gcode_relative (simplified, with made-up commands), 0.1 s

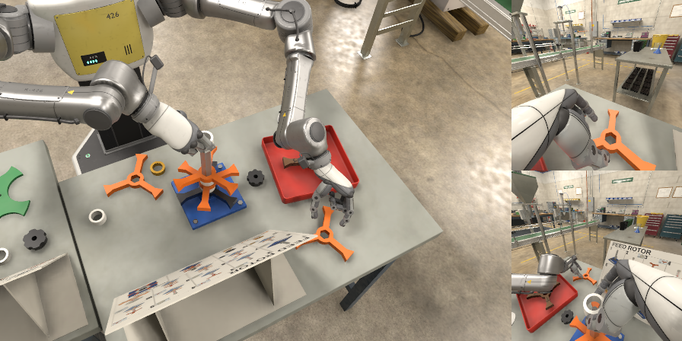R 641 101 258, -14 52 -84, 97 26 0, 21, tips 14 23 134, 16 73 135, 7 48 68, -11 47 60. L 864 349 54, 41 -36 -84, -65 -76 0, 37, tips 13 -14 134, 16 -88 136, 6 -47 80, -11 -44 71. Base. Camera 1185 -99 997, -47 30 -83, 46 89 6

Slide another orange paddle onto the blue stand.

T1 G91 G1 X0.4 Y0.1 Z-7.4 A0.0 B0.0 C0.0 S5.9
T1 M100 (thumb) 0.0 0.0 1.0
T2 G91 G1 X4.2 Y-2.9 Z-7.6 A0.0 B0.0 C0.0 S37.8
